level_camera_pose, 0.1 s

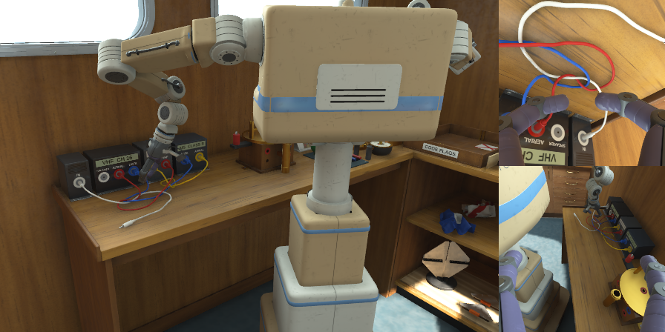R 313 111 1329, -82 44 -36, -44 -11 89, 126, tips 0 -74 146, 0 74 147. L -319 478 1148, -42 91 2, -15 -5 -99, 25, tips 0 21 130, 0 -20 131. Base. Camera 562, 1 35 94, 100 -2 0
R578528582418544464456489589126t500500500i500500500 L420620537458591502485495401025t500500500i500500500 B500500500

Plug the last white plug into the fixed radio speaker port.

L419620531460591495502496400025
